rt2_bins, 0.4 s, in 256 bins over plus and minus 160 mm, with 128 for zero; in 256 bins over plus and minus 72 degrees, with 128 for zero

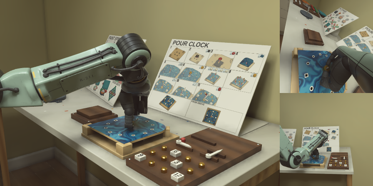R 618 110 859, 0 0 -100, 36 93 0, 11, tips 23 34 129, 24 76 131, 8 52 81, -13 50 72. Camera 396 -686 1164, 29 93 -24, 95 -30 0

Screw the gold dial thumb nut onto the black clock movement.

0 127 130 128 128 128 195 229 128 127 128 128 128 128 128 128 128 128 128 128
